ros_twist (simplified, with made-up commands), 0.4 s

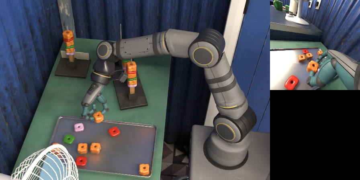R 487 13 850, -27 30 -92, 74 67 0, 14, tips 14 20 91, 15 57 91, 6 37 56. Base. Camera 260 753 1814, 10 -67 -74, -99 -14 0

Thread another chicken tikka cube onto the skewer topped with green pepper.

twist: {linear: {x: -0.041, y: -0.169, z: 0.137}, angular: {x: 0.00, y: 0.01, z: -0.30}}
gripper: {position: 0.000}
thumb: {thumb_x: 0.000, thumb_y: 0.000, thumb_z: 0.000}
index: {index_x: -0.002, index_y: -0.003, index_z: -0.001}
middle: {middle_x: 0.000, middle_y: 0.000, middle_z: -0.004}
cmd_vel: {linear: {x: 0.000, y: 0.000}, angular: {z: 0.000}}
